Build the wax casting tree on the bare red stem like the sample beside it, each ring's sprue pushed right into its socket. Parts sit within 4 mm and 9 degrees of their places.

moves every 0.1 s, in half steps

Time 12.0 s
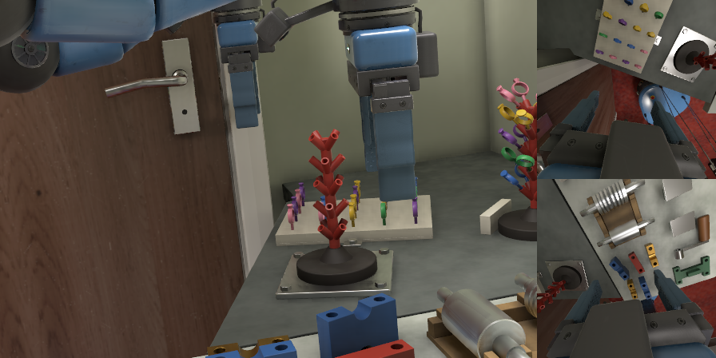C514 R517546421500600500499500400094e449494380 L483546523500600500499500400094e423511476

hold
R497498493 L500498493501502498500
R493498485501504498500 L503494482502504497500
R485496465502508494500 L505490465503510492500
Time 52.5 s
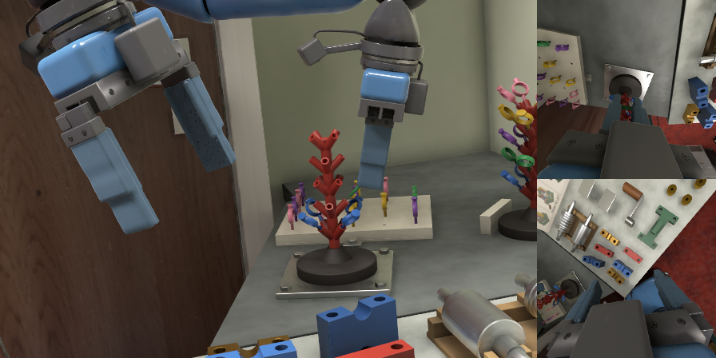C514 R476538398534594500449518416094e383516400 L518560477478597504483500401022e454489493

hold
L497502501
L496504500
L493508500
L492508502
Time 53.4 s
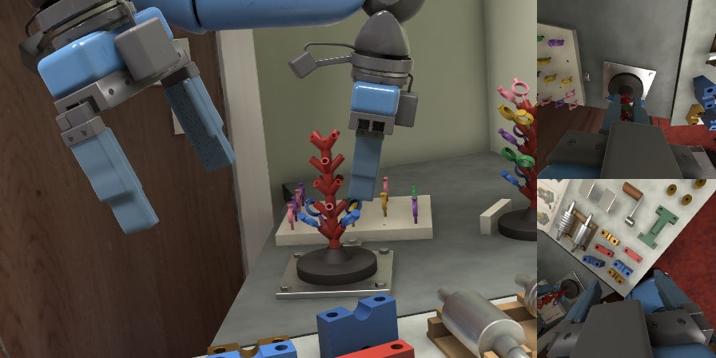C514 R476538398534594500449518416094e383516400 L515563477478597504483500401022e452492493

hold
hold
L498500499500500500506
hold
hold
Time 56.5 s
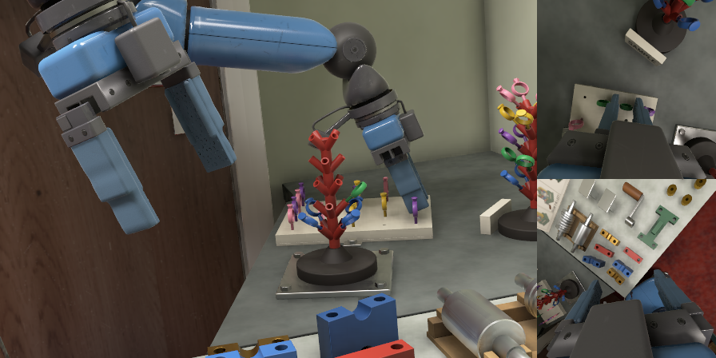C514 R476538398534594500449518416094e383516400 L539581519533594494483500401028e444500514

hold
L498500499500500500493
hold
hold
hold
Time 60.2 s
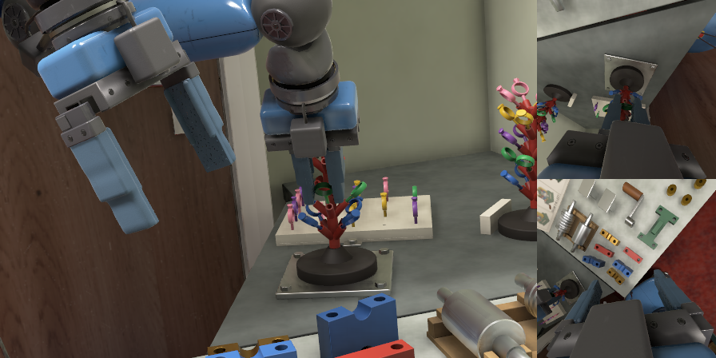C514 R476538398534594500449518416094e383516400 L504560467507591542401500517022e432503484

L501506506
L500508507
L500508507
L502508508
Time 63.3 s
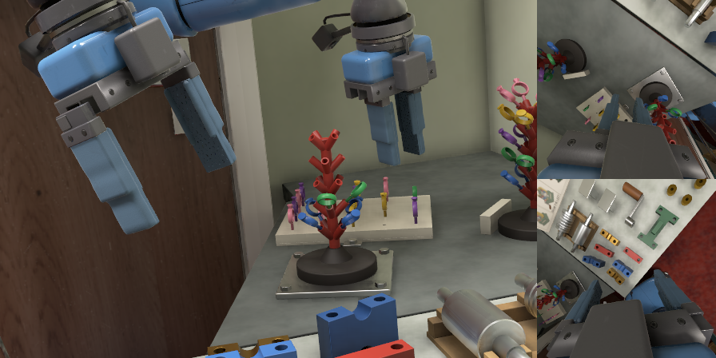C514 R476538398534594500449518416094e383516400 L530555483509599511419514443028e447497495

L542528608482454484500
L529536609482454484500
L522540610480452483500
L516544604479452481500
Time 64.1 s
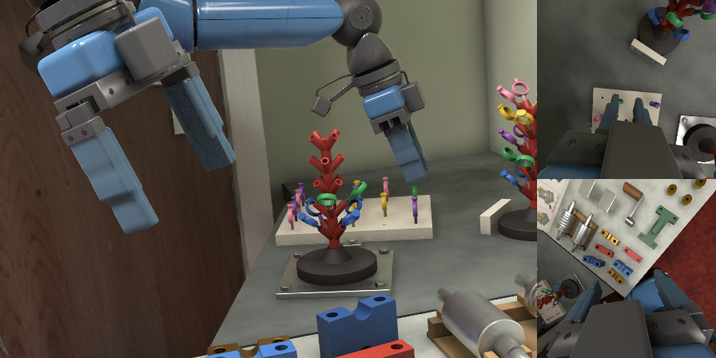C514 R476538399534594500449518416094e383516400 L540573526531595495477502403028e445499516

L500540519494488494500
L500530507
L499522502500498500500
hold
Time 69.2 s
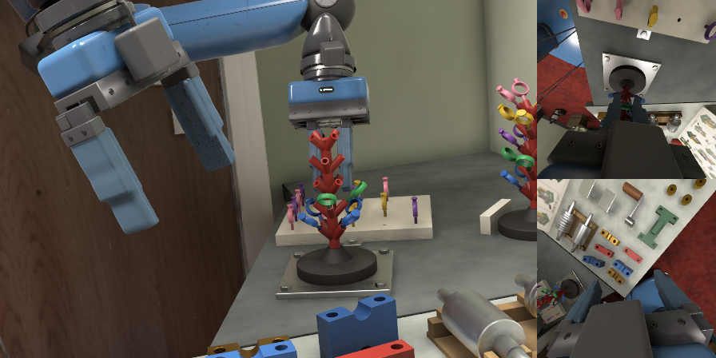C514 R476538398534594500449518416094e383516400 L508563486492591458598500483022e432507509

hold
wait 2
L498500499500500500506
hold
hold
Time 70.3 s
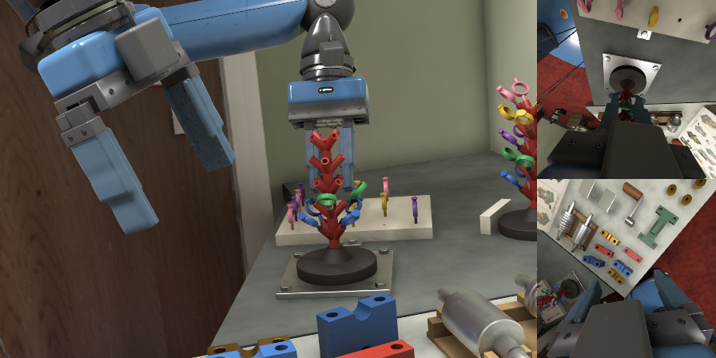C514 R476538398534594500449518416094e383516400 L508563487492591458598500483028e432507509

L508480532502510497500
L509484541503522495500
L511496553505538492500
L510506561507552490500
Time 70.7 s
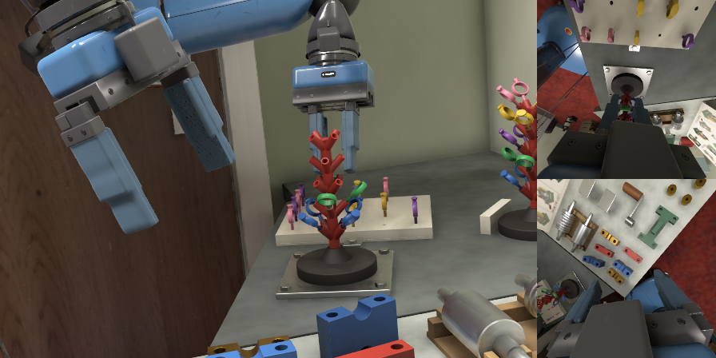C514 R476538398534594500449518416094e383516400 L510560496489592462594497466028e436505512

L509514568507558490500
L503520573508560488500
L496524576509562489500
L492526578508564491500
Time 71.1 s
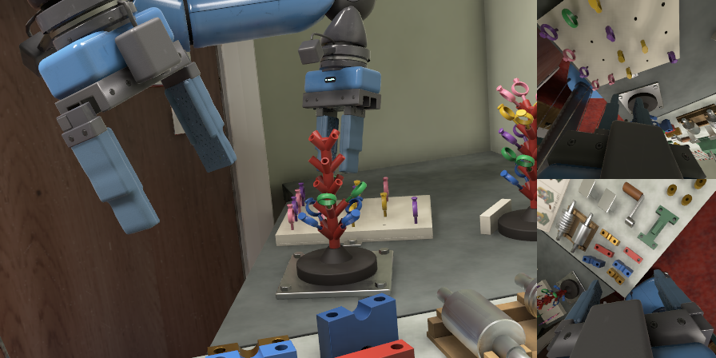C514 R476538398534594500449518416094e383516400 L510564512482595474569493428028e442501515

L491526580508564491500
L488526581510562492500
L491526577510562492500
L495526573508562491500
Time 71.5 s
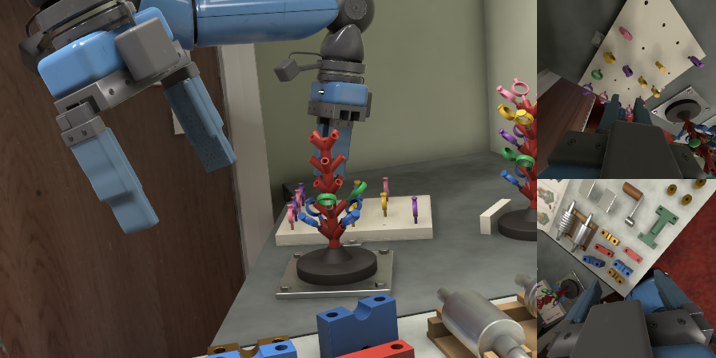C514 R476538398534594500449518416094e383516400 L508570529479597489527495404028e444499519

L498526565507560493500
L502524556506552494500
L503526540506538494500
L503530525505526496500
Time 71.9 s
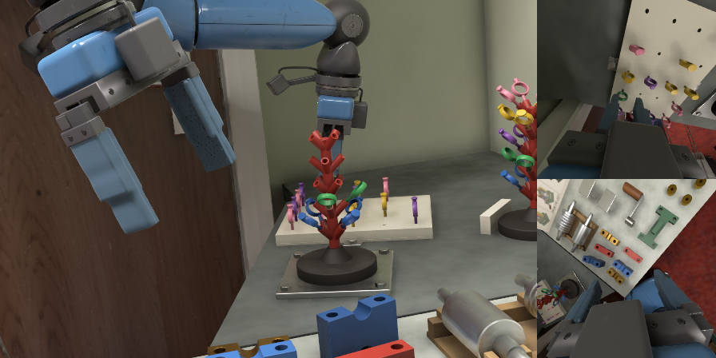C514 R476538398534594500449518416094e383516400 L509576542482598501489499401028e445498522

L502526511501514498500
L501518503
L500510500
hold
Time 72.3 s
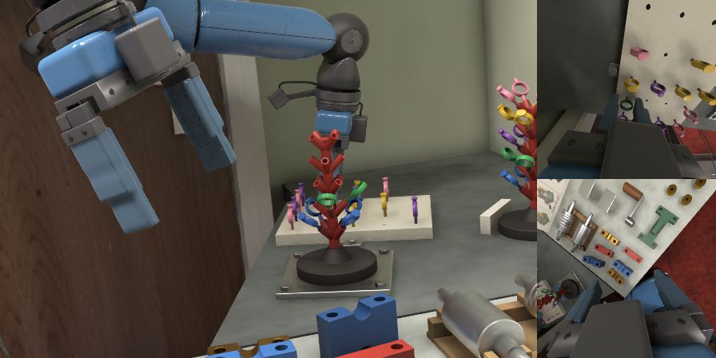C514 R476538398534594500449518416094e383516400 L509581543482598503483499402028e446497522

hold
hold
L500500500500500500493
L500500500
hold
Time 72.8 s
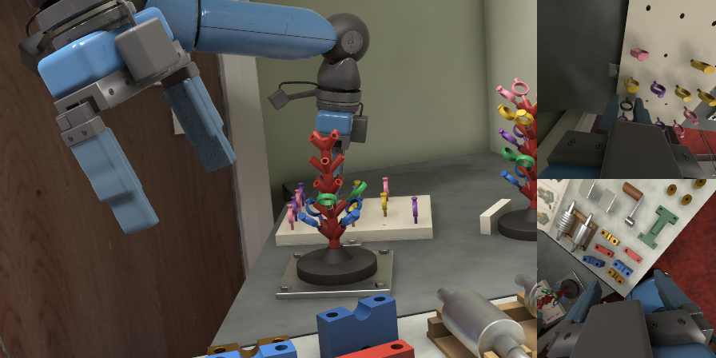C514 R476538398534594500449518416094e383516400 L509581543483598503483500402022e446497522

hold
hold
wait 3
L500488500
L499474497
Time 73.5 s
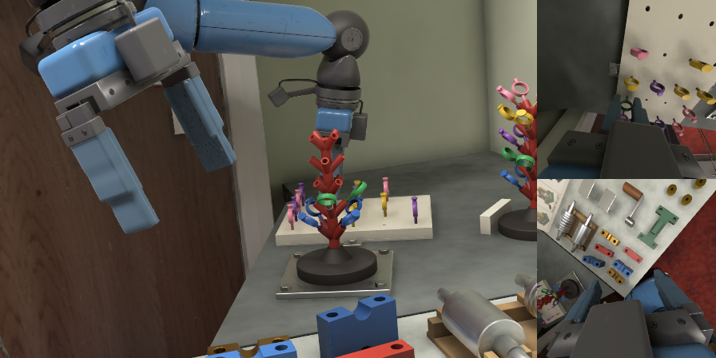C514 R476538398534594500449518416094e383516400 L509579543483598503483500401022e446497522

L497458491500500496500
L492450478499500490500
L484452454498500484500
L476454430496500476500
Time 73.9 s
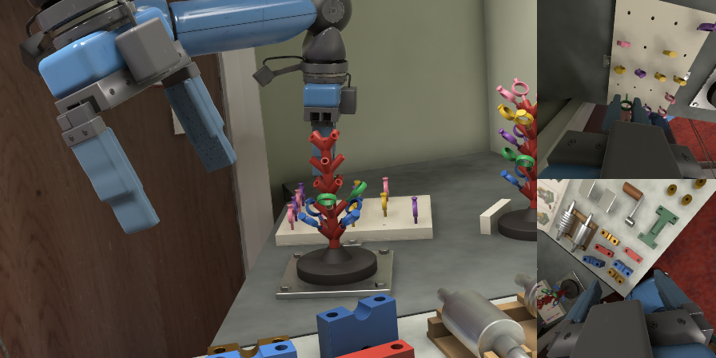C514 R476538399534594500449518416094e383516400 L507569536492600502483501401022e436504518

L470458407495500468500
L466462390493500462500
L463466383493500460500
L464468379492500457500
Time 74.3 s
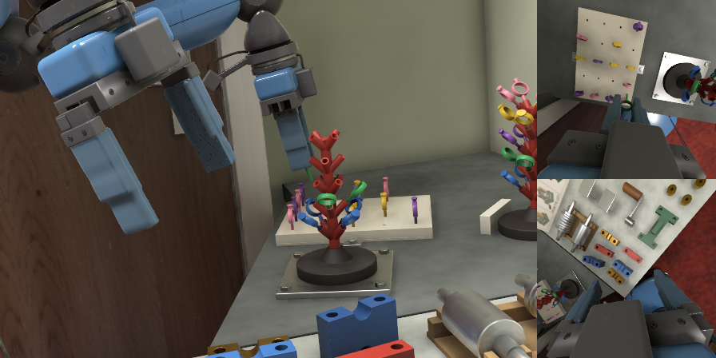C514 R476538398534594500449518416094e383516400 L499561512521598498483501401022e411514510

L467472378491500456500
L471476383491500459500
L479482396492500464500
L487490413493500470500
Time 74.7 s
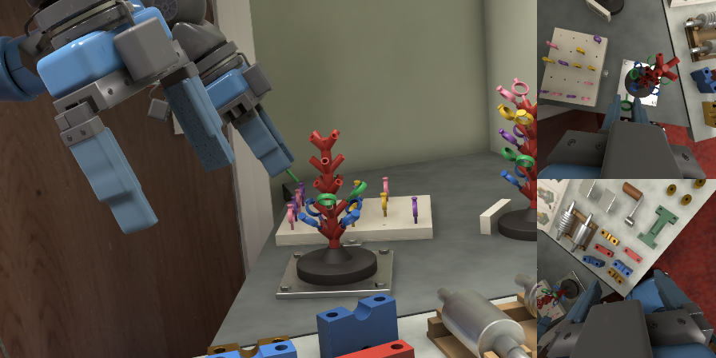C514 R475537398534594500449518416094e383516400 L493556489548587493484501401022e389516508

L498504437492502478500
L511514457495502485500
L515516476
L514514490
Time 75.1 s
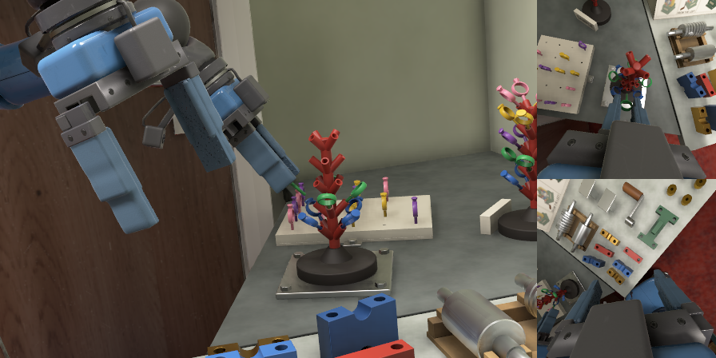C514 R476538398534594500449518416094e383516400 L495559481556582491483501401022e386516510

L509508497498500499500
hold
hold
hold
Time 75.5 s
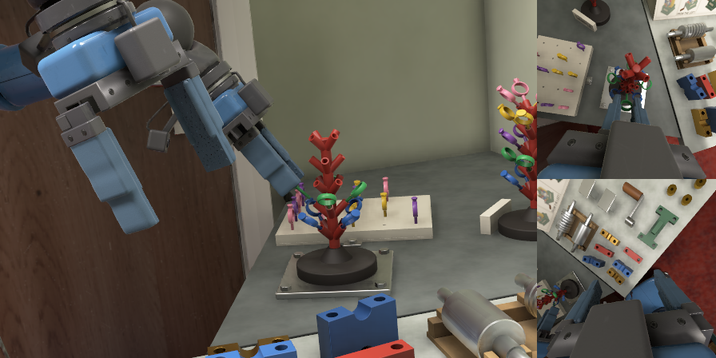C514 R476538398534594500449518416094e383516400 L496559480557582490483500401022e387516509

hold
hold
L503502499
L504506500
L507508500
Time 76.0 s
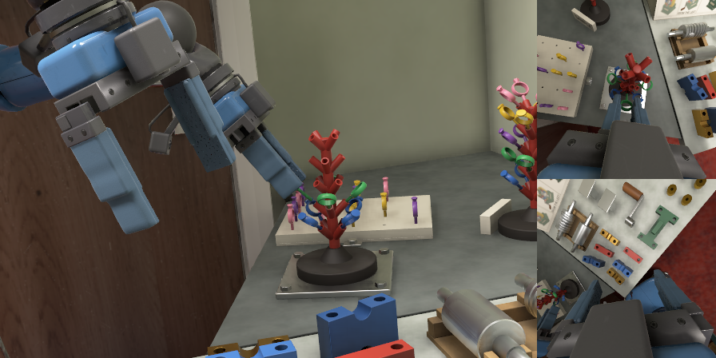C514 R476538398534594500449518416094e383516400 L497560480556582490483500401022e387516509

L508508498
L509508497
L508510498
L508510498
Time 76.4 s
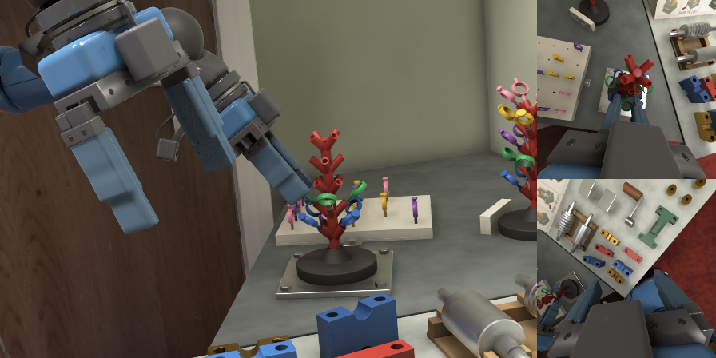C514 R476538398534594500449518416094e383516400 L499562480556582490483500401022e389516509

L507508500
hold
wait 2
L500500500500500500506
hold
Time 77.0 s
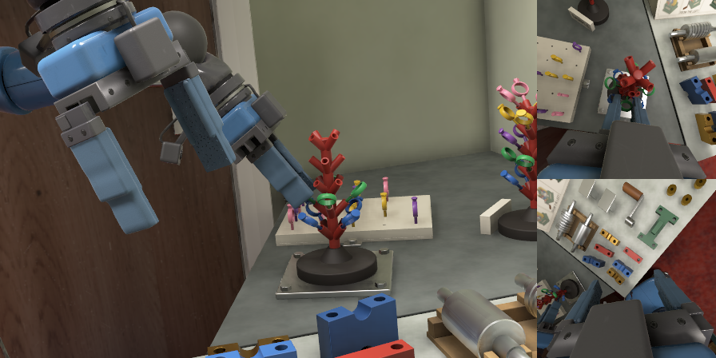C514 R476538398534594500449518416094e383516400 L500563480556582490483500401022e390516508

hold
hold
hold
hold
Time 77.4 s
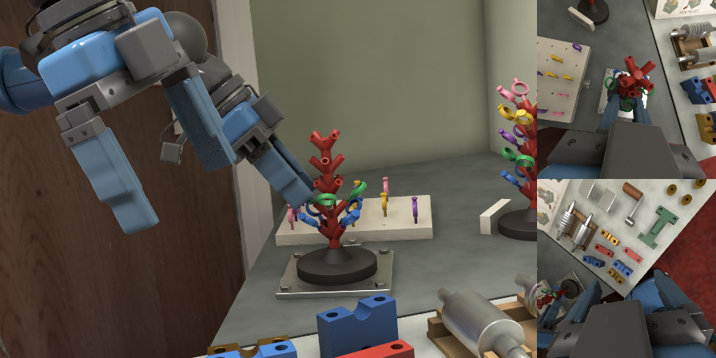C514 R476538398534594500449518416094e383516400 L500563480556582490483500401028e390516508

hold
hold
L492492502
L482482505
L474472511
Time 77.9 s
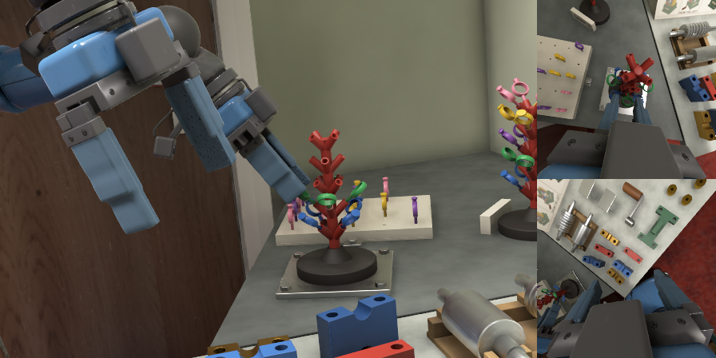C514 R476538398534594500449518416094e383516400 L497560481557582490483500401028e388516509

L471466522501500503500
L487472539
L507484555501498506500
L533502571503498507500
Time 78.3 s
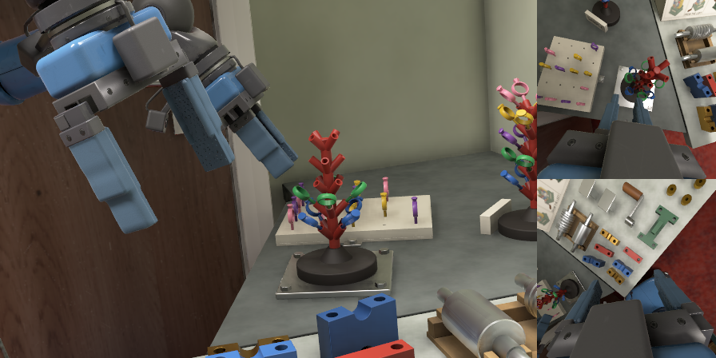C514 R475537398534594500449518416094e383516400 L496556490554584491484500401028e385516509

L556516579503498507500
L578530574503498507500
L592540564503498509500
L602546549503498509500
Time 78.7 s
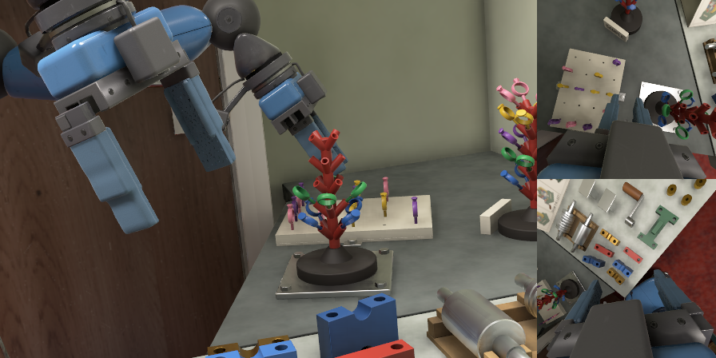C514 R476538398534594500449518416094e383516400 L514563506549587493485501401028e402516508

L605548532503500507500
L598548518500502507500
L583546508500502507500
L558544502500502504500
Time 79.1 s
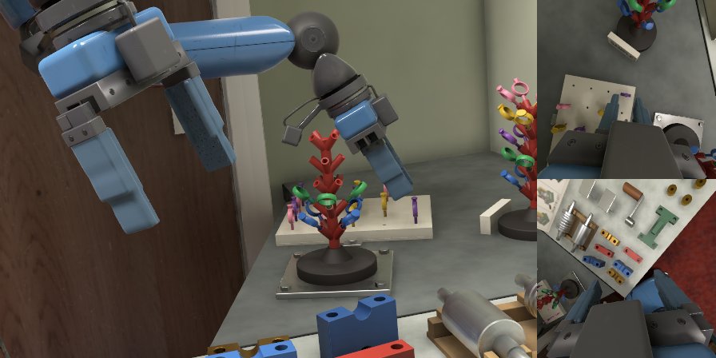C514 R476538398534594500449518416094e383516400 L534574510544590493483500401028e427509510

L534542498
L514532497500500500500
L502520497
L499510497
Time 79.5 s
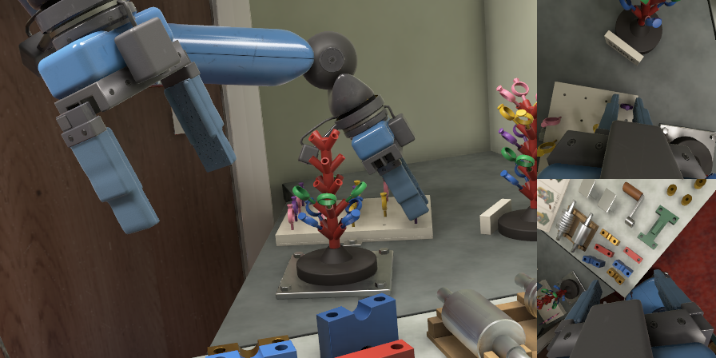C514 R476538398534594500449518416094e383516400 L537580510543590492483500401028e435505510

hold
hold
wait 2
L498500499500500500493
hold
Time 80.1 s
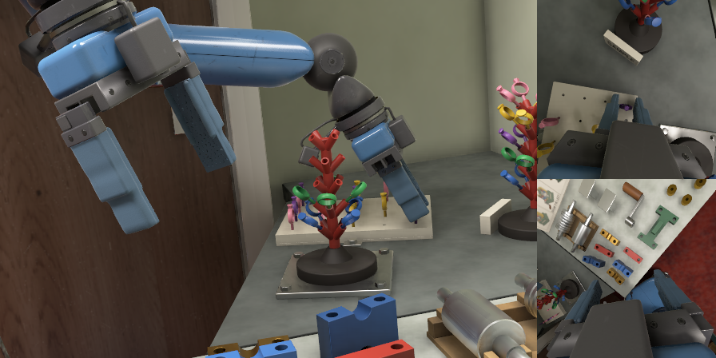C514 R476538398534594500449518416094e383516400 L537581509543590492483500401028e435505510

hold
hold
hold
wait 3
L500488500
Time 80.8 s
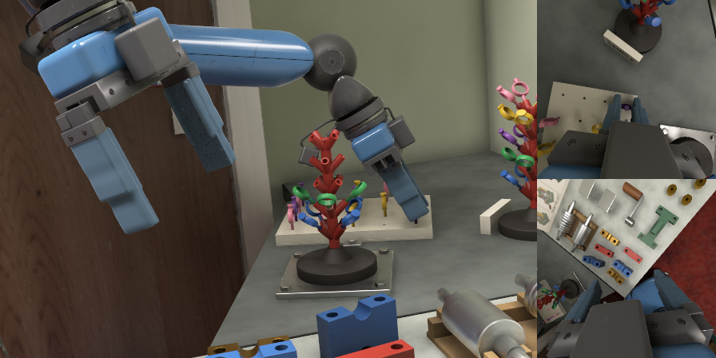C514 R476538398534594500449518416094e383516400 L537581509543590492483500401022e435505510

L500474500
L497460493502504504500
L491452480506508509500
L487448461509516515500
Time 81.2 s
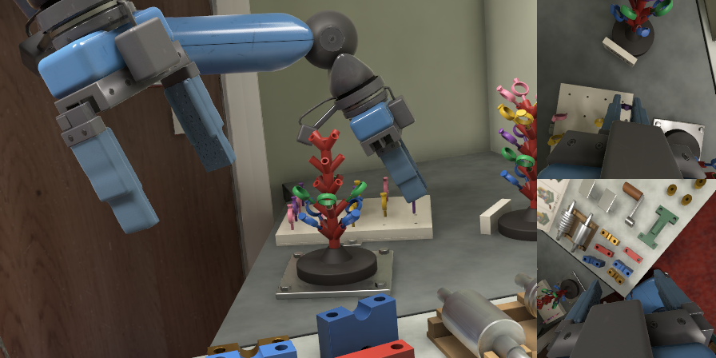C514 R476538399534594500449518416094e383516400 L536572507540591493480502402022e434506509

L483446441515524521500
L478440424522532529500
L473438413525538535500
L469440411525540538500
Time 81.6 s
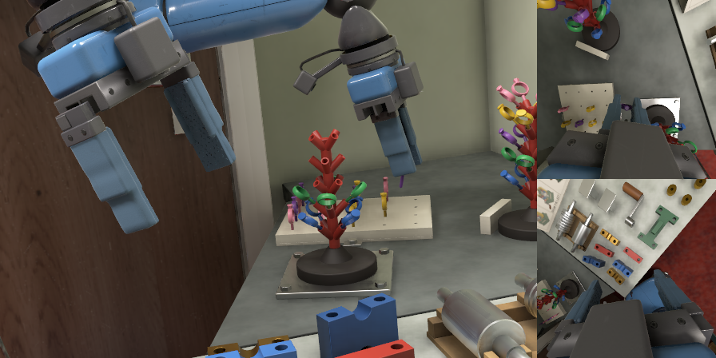C514 R476538398534594500449518416094e383516400 L531560492520598501457509410022e440502502

L467444412525542538500
L462454416524542540500
L456466424523540539500
L454482439517534532500
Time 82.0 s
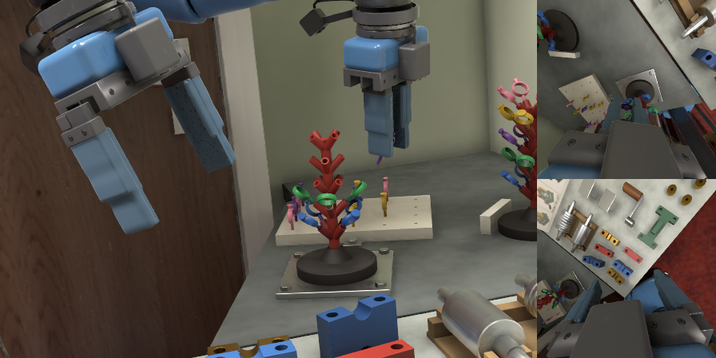C514 R476538398534594500449518416094e383516400 L523550474494598517429508430022e450492489

L456496455513526528500
L462510478508518522500
L470516495505510515500
L480518506503504507500
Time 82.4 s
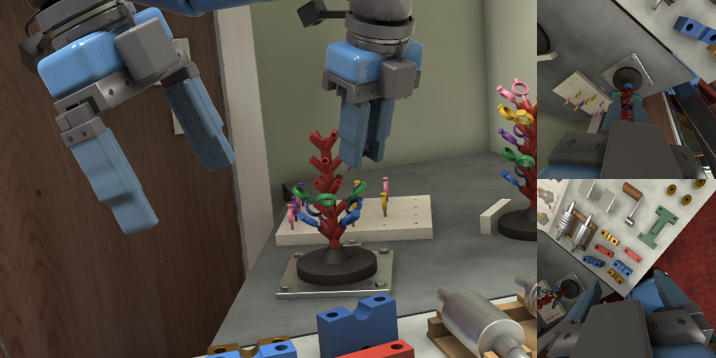C514 R476538398534594500449518416094e383516400 L514551468481595526419500442022e452489483

L489514510
L496508507
hold
hold
